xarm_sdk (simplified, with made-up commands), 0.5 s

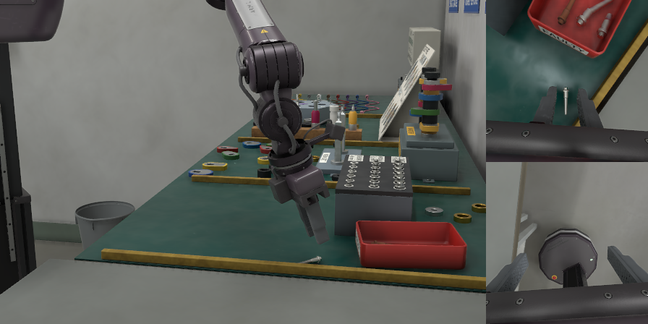R 404 -216 1004, 0 0 -100, -41 -91 0, 110. L 577 391 960, 8 32 -94, 97 -25 0, 28. Base. Camera 1348 -226 1311, -83 51 -23, 53 85 -1
right.set_servo_cartesian([403.9, -215.8, 1004.2, 179.9, 0.2, -24.5])
right.set_gripper_position(850)
left.set_servo_cartesian([577.2, 390.9, 960.2, 179.9, -19.6, 75.7])
left.set_gripper_position(214)
base.move(0.0, 0.0, 0.0)

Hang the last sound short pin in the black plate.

right.set_servo_cartesian([403.7, -215.6, 1004.0, 179.8, 0.1, -24.5])
left.set_servo_cartesian([576.4, 390.5, 951.2, 180.0, -20.0, 79.2])
base.move(0.0, 0.1, 0.0)
